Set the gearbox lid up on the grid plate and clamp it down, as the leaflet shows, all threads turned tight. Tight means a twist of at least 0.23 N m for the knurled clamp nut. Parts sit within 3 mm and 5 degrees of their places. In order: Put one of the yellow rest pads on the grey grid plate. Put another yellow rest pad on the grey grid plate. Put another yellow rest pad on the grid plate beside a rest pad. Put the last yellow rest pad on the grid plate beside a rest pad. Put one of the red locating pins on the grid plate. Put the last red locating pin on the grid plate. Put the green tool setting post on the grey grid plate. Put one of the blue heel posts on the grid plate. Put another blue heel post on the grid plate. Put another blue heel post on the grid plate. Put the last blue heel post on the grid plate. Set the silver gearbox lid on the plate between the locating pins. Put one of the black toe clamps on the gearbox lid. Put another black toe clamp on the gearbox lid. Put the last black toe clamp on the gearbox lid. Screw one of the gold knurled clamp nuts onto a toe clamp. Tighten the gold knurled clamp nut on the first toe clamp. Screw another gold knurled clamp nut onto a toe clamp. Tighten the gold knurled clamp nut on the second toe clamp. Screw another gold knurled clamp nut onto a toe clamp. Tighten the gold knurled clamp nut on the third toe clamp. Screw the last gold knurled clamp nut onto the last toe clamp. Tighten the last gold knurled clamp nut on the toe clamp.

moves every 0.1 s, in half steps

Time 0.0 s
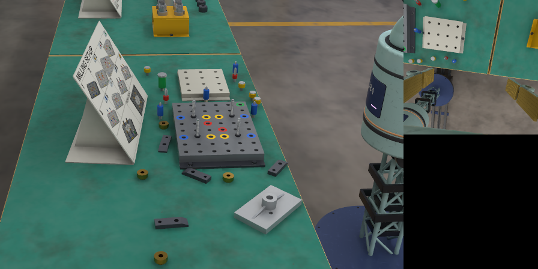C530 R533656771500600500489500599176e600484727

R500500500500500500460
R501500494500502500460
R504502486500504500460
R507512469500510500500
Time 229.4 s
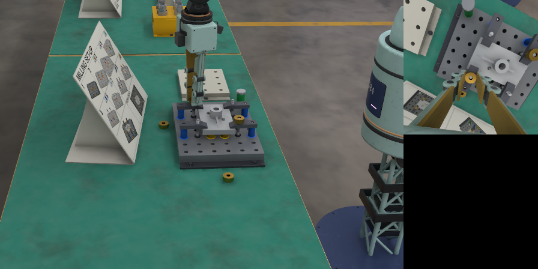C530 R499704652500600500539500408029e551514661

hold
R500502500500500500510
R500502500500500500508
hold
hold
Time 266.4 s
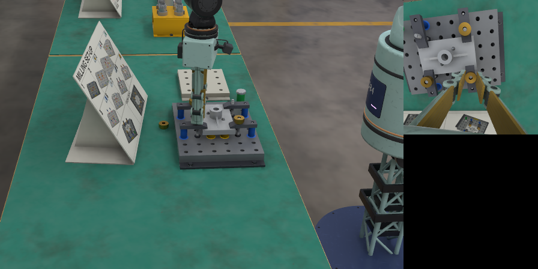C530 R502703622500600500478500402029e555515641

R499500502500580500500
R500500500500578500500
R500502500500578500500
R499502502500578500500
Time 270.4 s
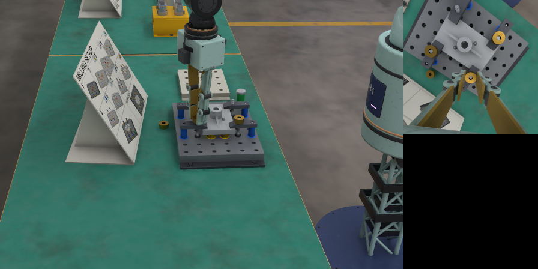C530 R502703622500600500554500416029e555515641

R500500500500500500509
hold
hold
R500500500500492500500
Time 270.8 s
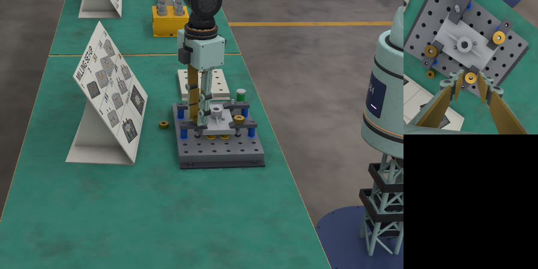C530 R502703622500600500555500416038e555515641

R500500500500462500500
R500500500500434500500
R500500500500422500500
R500500500500420500500
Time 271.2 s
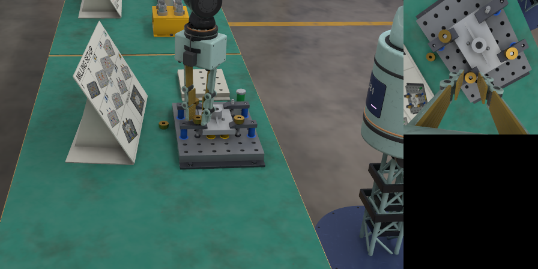C530 R502703622500600500588500453038e555515641

R500500500500420500500
R500500500500422500500
R500500500500422500500
R499500502500422500500
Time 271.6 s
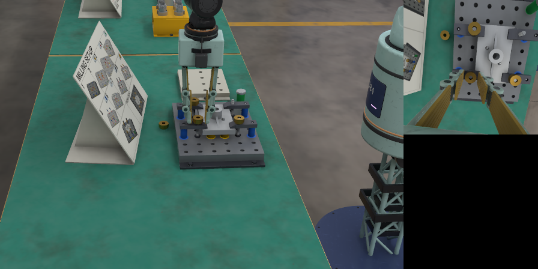C530 R502703622500600500599500513038e555515641

R499500502500422500500
R500500500500422500500
R501500498500420500500
R500500500500422500500
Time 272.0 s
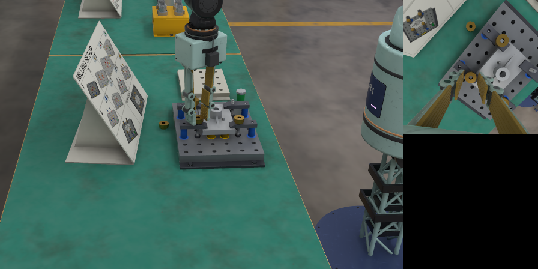C530 R502703622500600500574500568038e555515641

R500500500500422500500
R500500500500422500500
R500500500500422500500
R500500500500422500500
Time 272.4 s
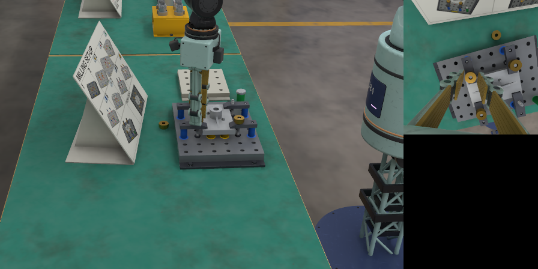C530 R502703622500600500522500598038e555515641

R500500500500422500500
R500500500500422500500
R500500500500422500500
R500500500500422500500
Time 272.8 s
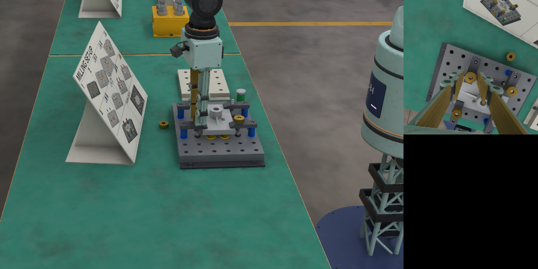C530 R502703622500600500461500592038e555515641

R500500500500422500500
R500500500500422500500
R500500500500420500500
R500500500500420500500
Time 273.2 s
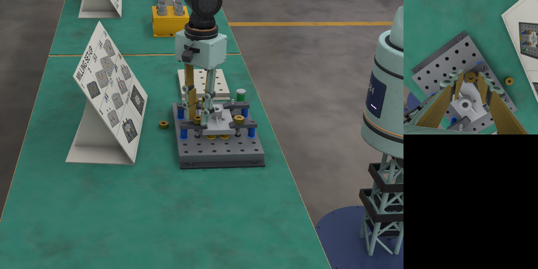C530 R502703622500600500415500553038e555515641

R500500500500422500500
R500500500500422500500
R500500500500422500500
R500500500500422500500
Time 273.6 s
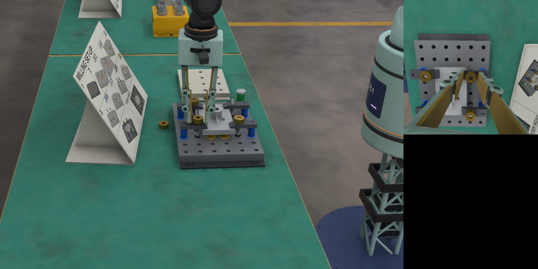C530 R502703622500600500400500494038e555515641

R500500500500422500500
R500500500500422500500
R500500500500422500500
R500500500500422500500
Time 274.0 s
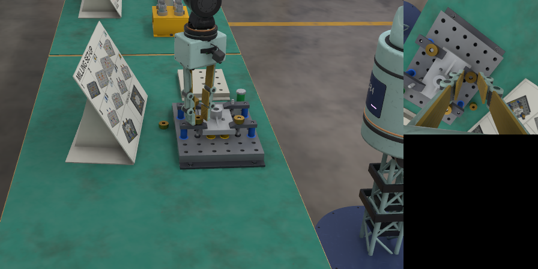C530 R502703622501600500422500438038e555515641

R500500500500422500500
R500500500499422502500
R500500500499422502500
R500500500500422500500
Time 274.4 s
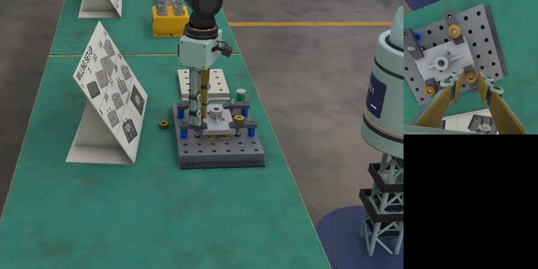C530 R502703622500600500472500404038e555515641

R500500500500422500500
R500500500500434500500
R499500502500466500500
R498500499500492500500
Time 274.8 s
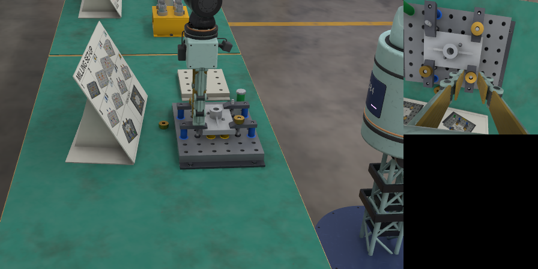C530 R502703622500600500510500401038e555515641

R500500500500500500500
R500500500500500500462
R500500500
hold
hold
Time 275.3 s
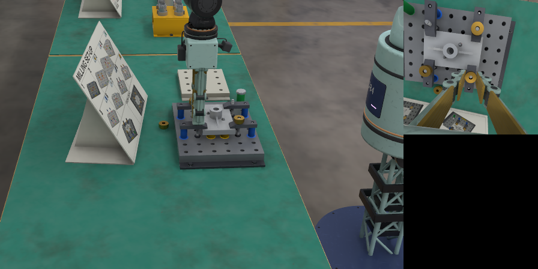C530 R502703622500600500510500401029e555515641

hold
hold
R502500501500514500500
R502500501500544500500
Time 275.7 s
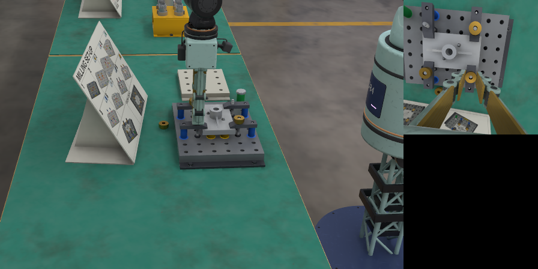C530 R502703622500600500506500400028e555515641

R500500500500570500500
R500500500500578500500
R500500500500580500500
R500500500500580500500
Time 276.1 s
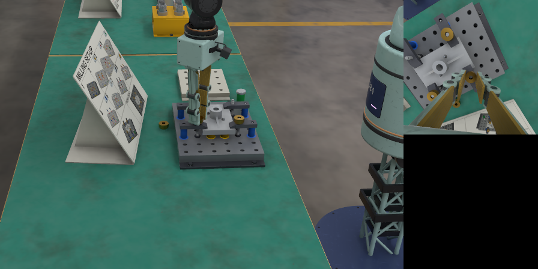C530 R502703622500600500444500417028e555515641

R500500500500578500500
R500500500500578500500
R500500500500580500500
R500500500500580500500
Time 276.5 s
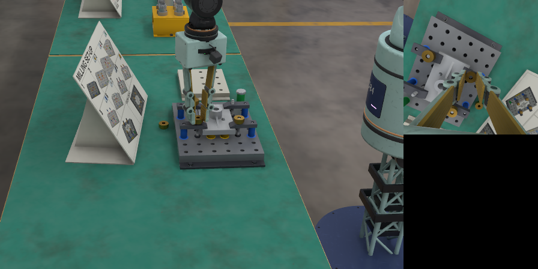C530 R502703622500600500406500465028e555515641

R500500500500578500500
R500500500500578500500
R500500500500578500500
R500500500500578500500
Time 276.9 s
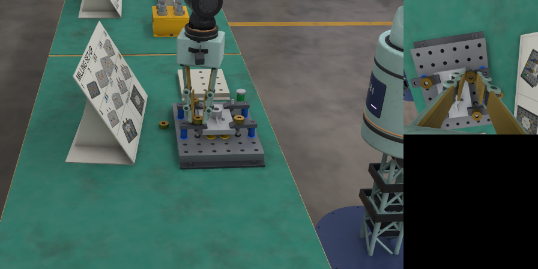C530 R502703622500600500403500525028e555515641

R498500499500578500500
R498500499500580500500
R498500499498578499500
R498500499500578500500
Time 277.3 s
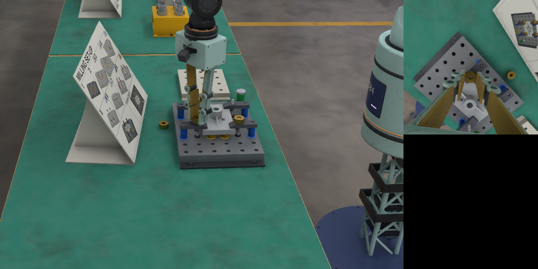C530 R502703622500600500430500571028e555515641

R498500499500580500500
R498500499499580502500
R499500502499578502500
R497500501500578500500
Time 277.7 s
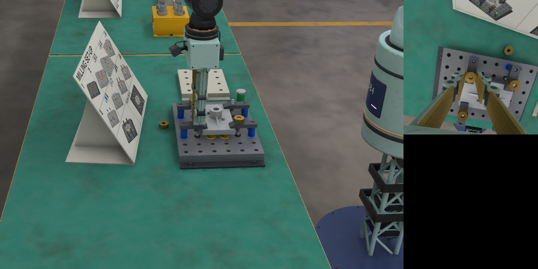C530 R502703622500600500491500600028e555515641

R497500501500578500500
R498500499499578502500
R497500501499578502500
R497500501500580500500
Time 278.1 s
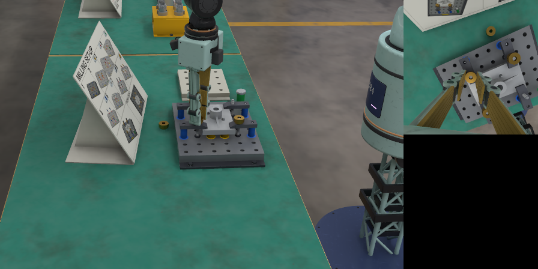C530 R502703622500600500550500587028e555515641

R499500502500580500500
R499500502500578500500
R499500502500578500500
R499500502500578500500
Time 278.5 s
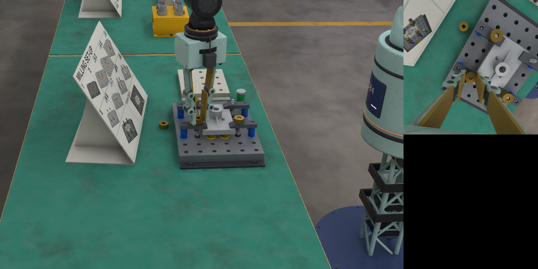C530 R502703622500600500591500542028e555515641

R499500502500578500500
R499500502500580500500
R499500502500580500500
R499500502500578500500
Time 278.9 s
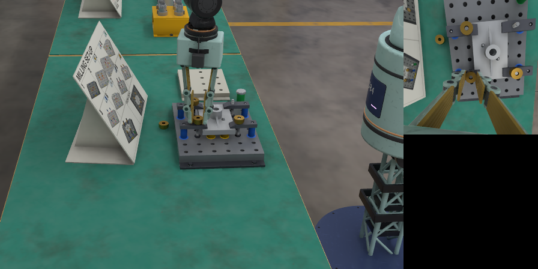C530 R502703622500600500598500482028e555515641

R499500502500578500500
R499500502500580500500
R499500502500578500500
R501500503500578500500
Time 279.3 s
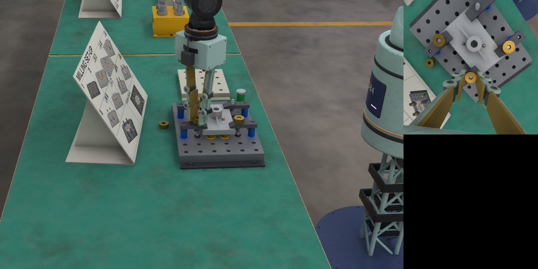C530 R502703622500600500570500428028e555515641

R501500503500560500500
R502500501500528500500
hold
hold
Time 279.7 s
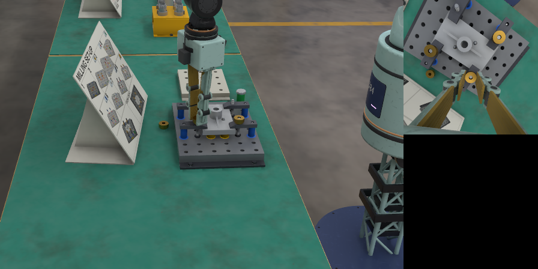C530 R502703622500600500554500416028e555515641

R501500503500500500510
R501500503500500500509
hold
R500500500500498500500
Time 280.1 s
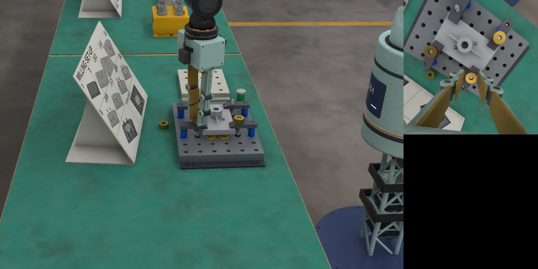C530 R502703623500600500553500415038e555515641

R499500497500492500500
R498500499500466500500
R500500500500436500500
R502500501500422500500
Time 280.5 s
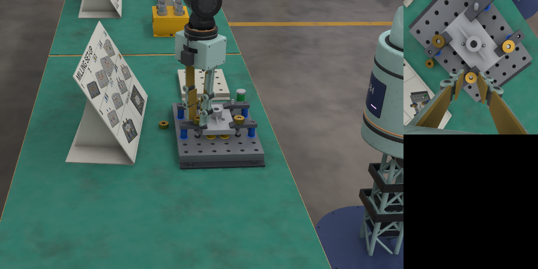C530 R502703622500600500574500432038e555515641

R500500500500420500500
R500500500500422500500
R500500500500422500500
R500500500500422500500
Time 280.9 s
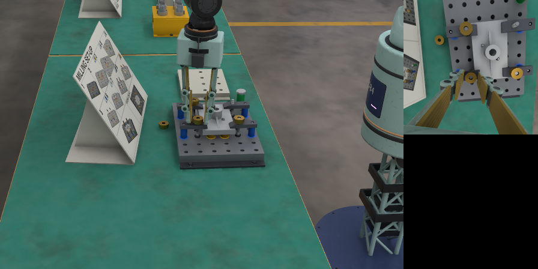C530 R502703622500600500600500495038e555515641

R500500500500422500500
R500500500500420500500
R500500500500422500500
R500500500500422500500
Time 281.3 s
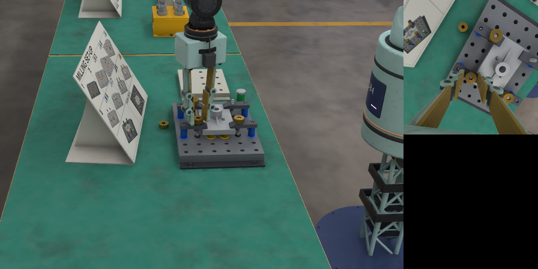C530 R502703622500600500584500554038e555515641

R500500500500422500500
R500500500500422500500
R500500500500420500500
R500500500500420500500
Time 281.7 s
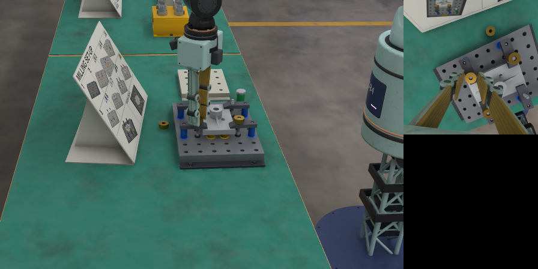C530 R502703622500600500537500593038e555515641

R500500500500422500500
R500500500500422500500
R500500500500422500500
R500500500500422500500
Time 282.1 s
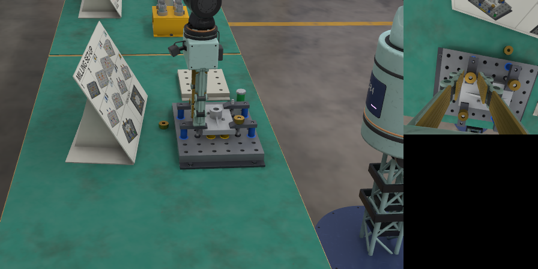C530 R502703622500600500477500597038e555515641

R500500500500422500500
R500500500500422500500
R500500500500422500500
R500500500500422500500
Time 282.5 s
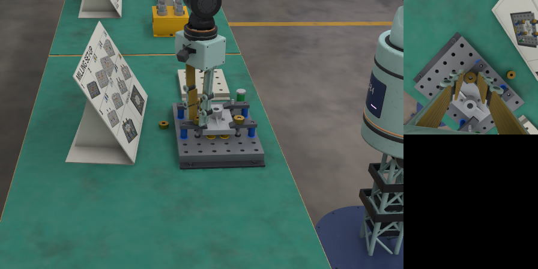C530 R502703622500600500425500566038e555515641

R500500500500422500500
R500500500500422500500
R500500500500422500500
R500500500500422500500
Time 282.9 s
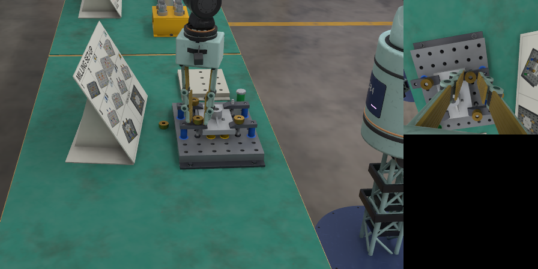C530 R502703622500600500401500511038e555515641

R500500500500420500500
R500500500500422500500
R500500500500422500500
R500500500500422500500
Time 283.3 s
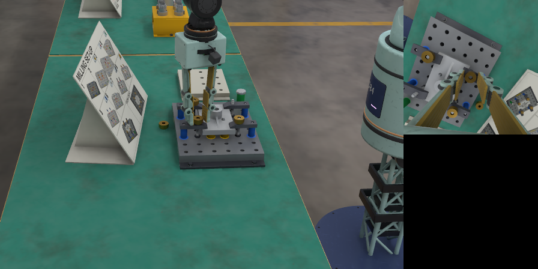C530 R502703622500600500412500452038e555515641

R500500500500422500500
R500500500500422500500
R500500500500422500500
R500500500498422499500
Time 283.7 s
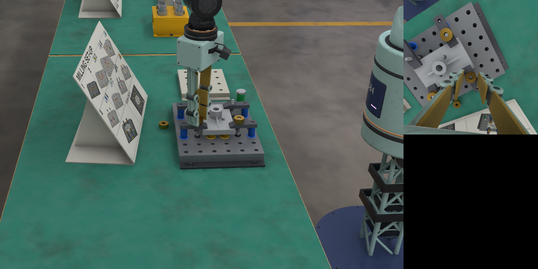C530 R502703622500600500456500410038e555515641

R502500501498422499500
R499500502500422500500
R500498500499430502500
R500500500500462500500
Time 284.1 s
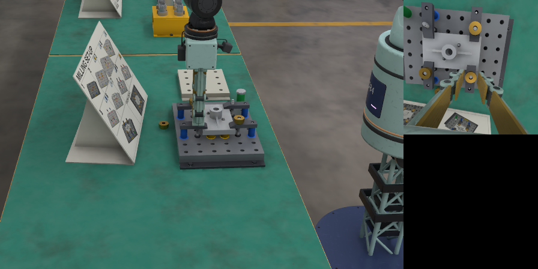C530 R502703622500600500509500400038e555515641

R500500500500490500500
hold
R502500501500502500462
hold
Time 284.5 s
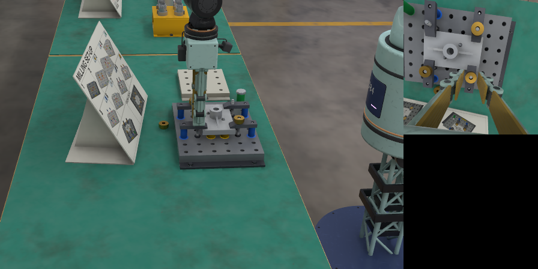C530 R502703622500600500510500400037e555515641

R500500500
hold
hold
hold
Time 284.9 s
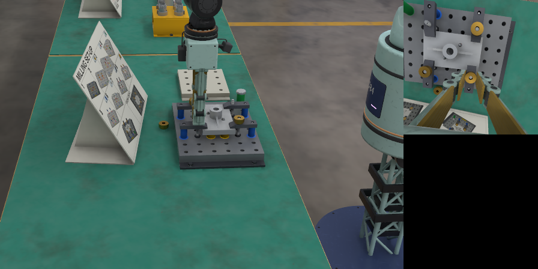C530 R502704622500600500510500400028e555515641

R500498500500510500500
R500500500500540500500
R500500500500568500500
R499500502500578500500
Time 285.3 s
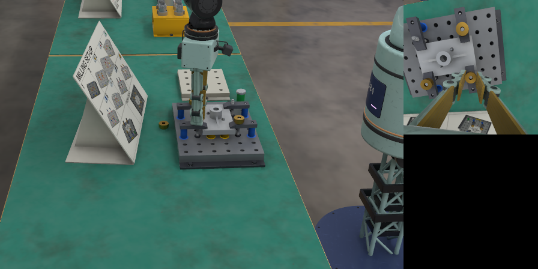C530 R502704622500600500473500404028e555515641

R499500502500578500500
R500500500500578500500
R500500500500580500500
R499500502500578500500
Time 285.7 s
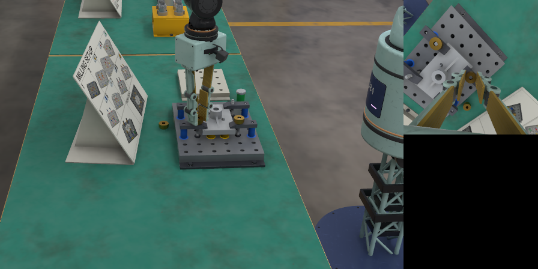C530 R502704622500600500422500437028e555515641

R499500502500578500500
R499500502500578500500
R500500500500578500500
R500500500500580500500
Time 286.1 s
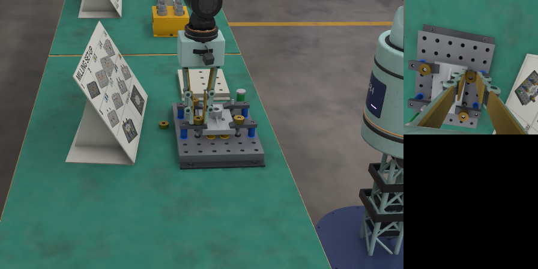C530 R502704622500600500400500493028e555515641

R499500502500580500500
R499500502500578500500
R499500502500578500500
R500500500500578500500
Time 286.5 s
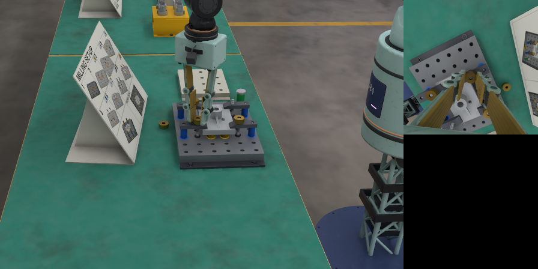C530 R502704622500600500414500552028e555515641

R500500500500578500500
R499500502500578500500
R499500502500578500500
R500500500500578500500
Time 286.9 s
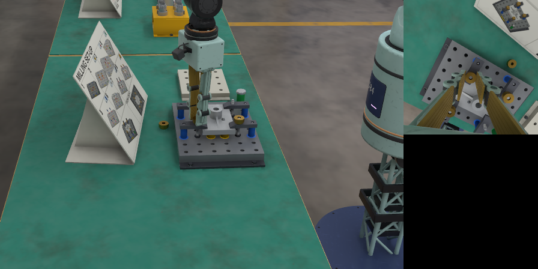C530 R502704622500600500460500592028e555515641

R500500500500580500500
R500500500500580500500
R499500502500578500500
R500500500500578500500
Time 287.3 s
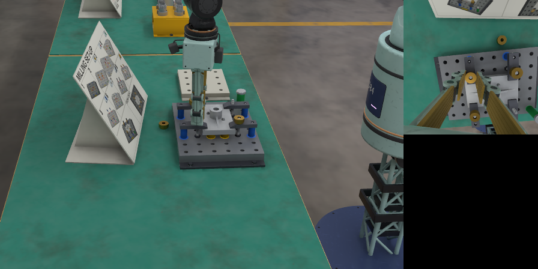C530 R502704622500600500520500598028e555515641

R500500500500578500500
R500500500500580500500
R500500500500578500500
R500500500500578500500
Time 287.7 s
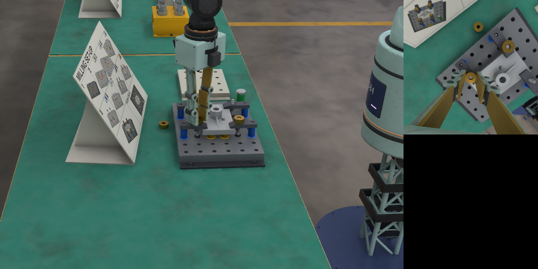C530 R502704622500600500573500569028e555515641

R500500500500578500500
R500500500500578500500
R500500500500578500500
R500500500500580500500
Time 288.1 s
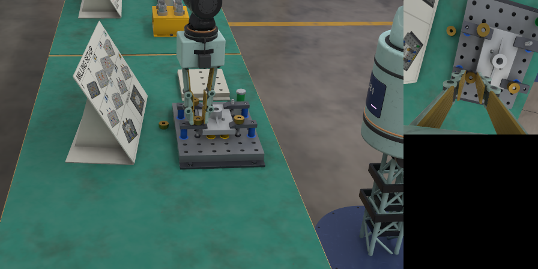C530 R502704622500600500599500514028e555515641

R500500500500580500500
R500500500500578500500
R500500500500578500500
R500500500500578500500
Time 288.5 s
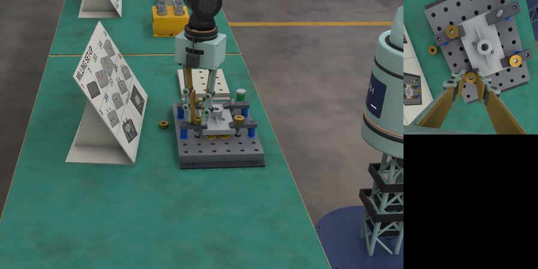C530 R502704622500600500589500454028e555515641

R500500500500578500500
R500500500500580500500
R500500500500564500500
R500500500500532500500
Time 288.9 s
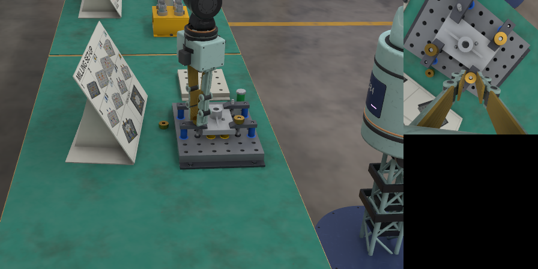C530 R502704622500600500554500416028e555515641

hold
hold
R500500500500498500510
R500500500500500500509
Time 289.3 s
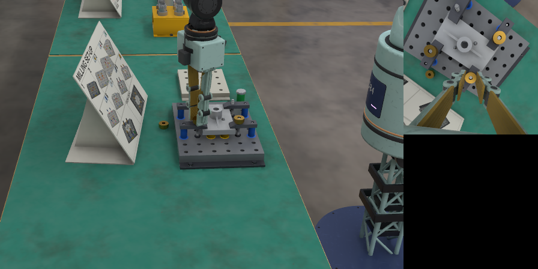C530 R502704622500600500554500416033e555515641

R500500500500500500500
hold
R500500500500496500500
R500500500500468500500
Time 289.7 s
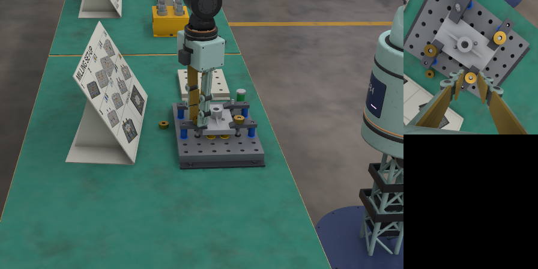C530 R502704622500600500558500418038e555515641

R500500500500436500500
R500500500500424500500
R500500500500420500500
R500500500500420500500
